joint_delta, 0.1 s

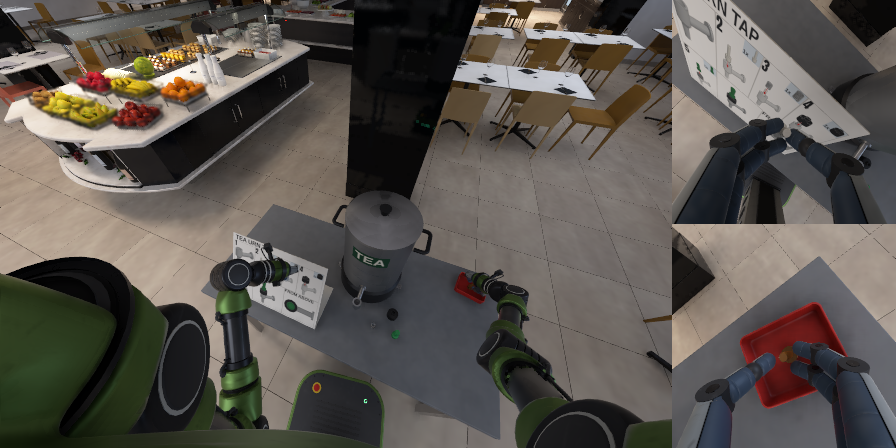R joints 34 29 37 63 -53 54, 640 -487 56, 41 -15 -90, -63 -76 -16, 17, tips 0 -18 145, 12 18 147, -12 14 146. L joints 23 -21 140 46 -93 99, 398 254 308, 38 5 -92, 42 -90 12, 0, tips 0 10 145, 12 -9 147, -12 -4 145. Torso joints 771. Base. Camera 107 15 991, 61 14 -78, 22 -98 0

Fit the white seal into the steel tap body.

R500485542483487529506t500498500i500502500m500504501 L365468484484605503500t500496499i500508497m500500500 B500500500
